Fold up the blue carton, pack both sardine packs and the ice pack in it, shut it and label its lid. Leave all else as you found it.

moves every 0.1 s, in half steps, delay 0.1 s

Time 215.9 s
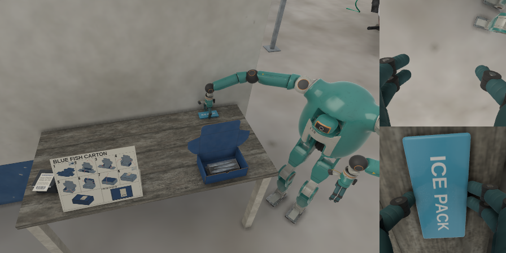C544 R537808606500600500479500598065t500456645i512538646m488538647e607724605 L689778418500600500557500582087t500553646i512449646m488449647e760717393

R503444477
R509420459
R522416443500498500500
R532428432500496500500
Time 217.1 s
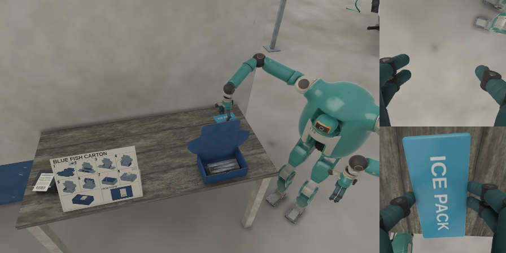C544 R567782563500600500463500593065t500456645i512538646m488538647e615700615 L689778418500600500557500582087t500553646i512449646m488449647e760717393

R567484420500488500500e488500485
R569486419500488500500e486506484
R567484420498488498500e481510476
R562486424500490498500
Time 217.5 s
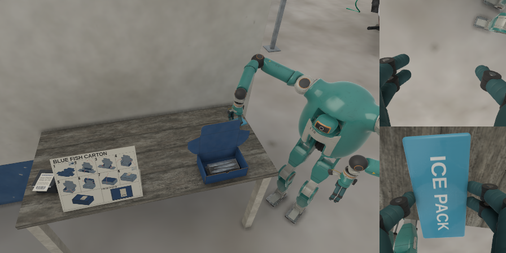C544 R581779546500600500455500589065t500456645i512538646m488538647e612701611 L689778418500600500557500582087t500553646i512449646m488449647e760717393

R539492453500492500500
R514496484
hold
hold
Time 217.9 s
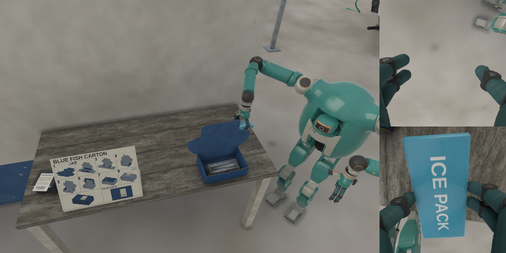C544 R587778540499600500452500588065t500456645i512538646m488538647e610703609 L689778418500600500557500582087t500553646i512449646m488449647e760717393

R498500500
B500501499
B501502497
B502504495
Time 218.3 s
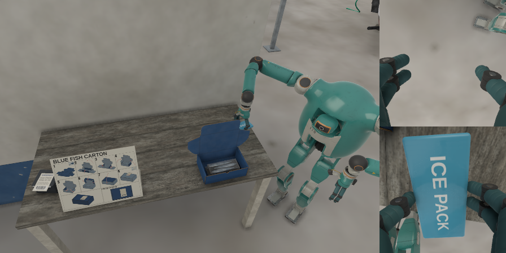C544 R587778540500600500452500588065t500456645i512538646m488538647e610703609 L689778418500600500557500582087t500553646i512449646m488449647e759717393

B503506494
B504507492
B505509489
B505510487
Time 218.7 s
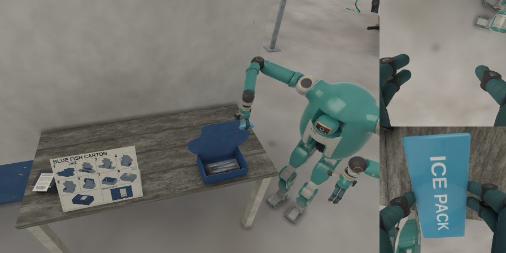C544 R588778540500600500454500589065t500456645i512538646m488538647e613703608 L687778415500600500559500581087t500553646i512449646m488449647e757717389

B506512486
B507513484
B508515482
B508516480
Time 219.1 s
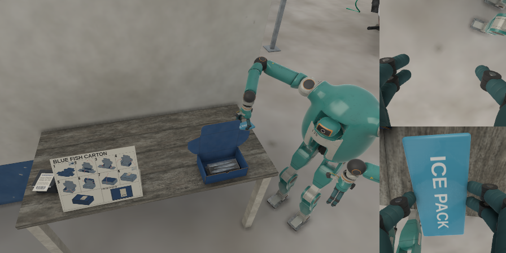C544 R590778541500600500459500591065t500456645i512538646m488538647e618703607 L682778410500600500564500577087t500553646i512449646m488449647e751717381

B509518479
B510519477
B511520475
B512521473
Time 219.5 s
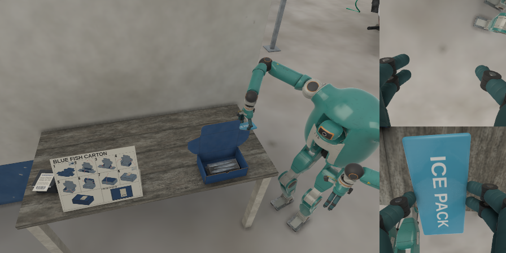C544 R593778541500600500465500594065t500456645i512538646m488538647e626703605 L677778405500600500568500573087t500553646i512449646m488449647e743717370

B512523472
B513524470
B513526469
B514527467
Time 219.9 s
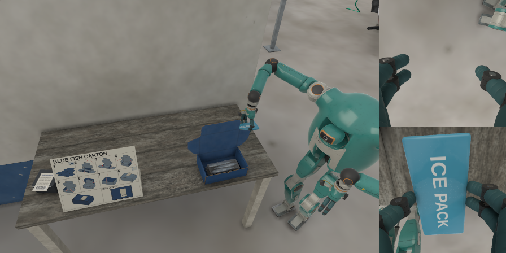C544 R598778541500600500474500596065t500456645i512538646m488538647e636703602 L668778398500600500575500567087t500553646i512449646m488449647e731717357

B515528466
B516529464
B517530463
B517531461
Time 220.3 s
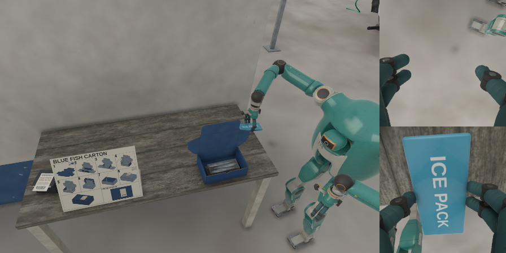C544 R603778540500600500486500599065t500456645i512538646m488538647e647703597 L656778389500600500582500557087t500553646i512449646m488449647e715717343

B517532461
B518533460
B519534459
B519535457
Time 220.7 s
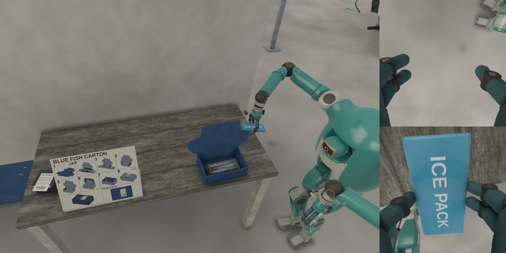C544 R608778538500600500497500600065t500456645i512538646m488538647e660703589 L644778383500600500588500548087t500553646i512449646m488449647e696717329

B519535456
B520536455
B520536455
B521537454
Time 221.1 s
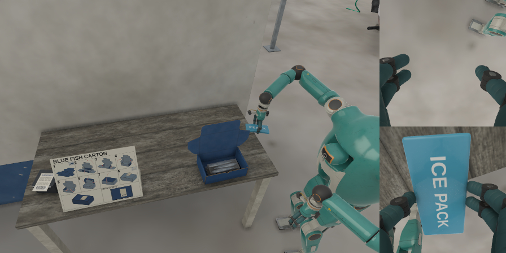C544 R614778536500600500510500599065t500456645i512538646m488538647e672703579 L629778377500600500594500535087t500553646i512449646m488449647e673717317

B521538453
B521538453
B522539452
B522539452
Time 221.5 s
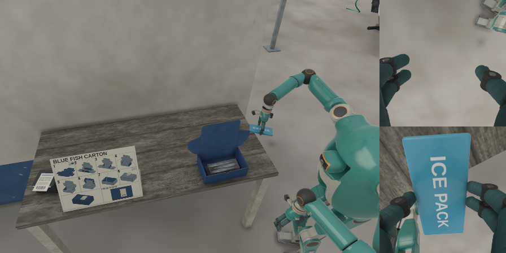C544 R620778533500600500525500597065t500456645i512538646m488538647e683703567 L611778373500600500598500521087t500553646i512449646m488449647e646717307

B522540451
B522539451
B522540450
B522540450
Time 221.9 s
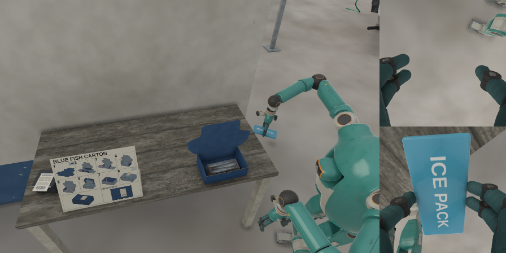C544 R625778529500600500539500592065t500456645i512538646m488538647e693703553 L593778372500600500600500506087t500553646i512449646m488449647e617717302

B522540451
B522540451
B522539451
B522539451
